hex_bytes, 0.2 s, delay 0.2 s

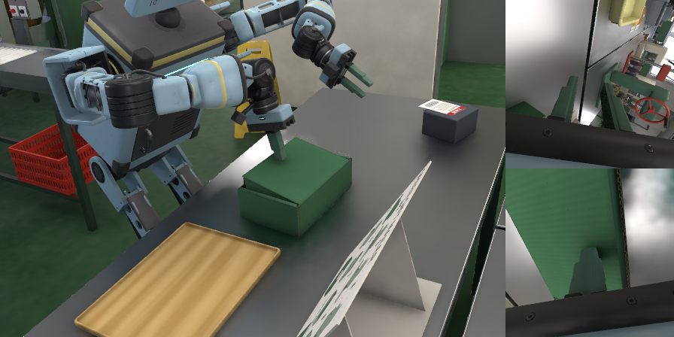R 19 587 1134, 21 97 -14, -78 25 57, 0. L 258 504 1327, 66 50 -56, 38 -87 -32, 30. Base. Camera 710, -4 48 88, 100 8 0

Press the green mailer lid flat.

80081A843800800800FFF800800800800800800B95800800800
